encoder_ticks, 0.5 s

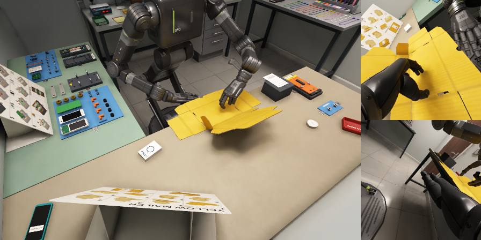R joints -22 25 -10 115 68 -57 -70, 235 -110 704, 9 29 -95, 30 90 31, 28, tips 55 104 74, 27 144 97, 5 150 106, -18 145 98, -40 123 85. L joints 50 18 -52 85 70 -75 -39, 464 0 836, -1 2 -100, -7 100 2, 52, tips 15 -13 125, 24 -80 125, 6 -80 125, -10 -40 66, -22 -39 60. Torso joints 301. Base. Camera 948 -649 1524, -56 40 -73, 58 81 -1
1794,2334,1930,3359,2825,1396,1254,28,55,104,74,27,144,97,5,150,106,-18,145,98,-40,123,85,2614,2258,1453,3014,2843,1195,1606,52,15,-13,125,24,-80,125,6,-80,125,-10,-40,66,-22,-39,60,301,0,0,2048

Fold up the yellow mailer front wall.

1827,2334,1926,3339,2830,1386,1261,28,55,105,74,26,143,97,5,153,102,-18,145,97,-40,123,85,2594,2252,1446,2987,2833,1222,1578,52,15,-13,125,24,-80,125,6,-80,125,-10,-40,66,-21,-39,60,301,0,0,2048
